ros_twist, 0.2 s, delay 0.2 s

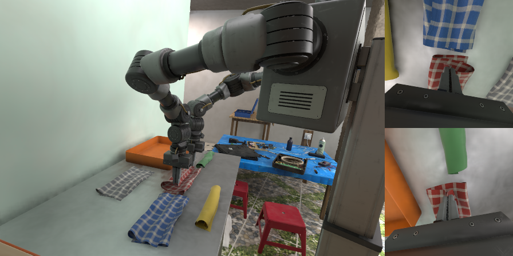R 541 -96 44, 0 0 -100, -93 -37 0, 2. L 458 105 45, 0 -1 -100, 93 37 0, 2. Base. Camera -73 700 452, 61 -77 -21, -77 -63 8

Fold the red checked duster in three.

right_twist: {linear: {x: -0.011, y: -0.006, z: -0.022}, angular: {x: 0.00, y: 0.00, z: 0.00}}
right_gripper: {position: 0.000}
left_twist: {linear: {x: -0.014, y: -0.003, z: -0.021}, angular: {x: 0.00, y: 0.00, z: 0.00}}
left_gripper: {position: 0.002}
cmd_vel: {linear: {x: 0.000, y: 0.000}, angular: {z: 0.00}}
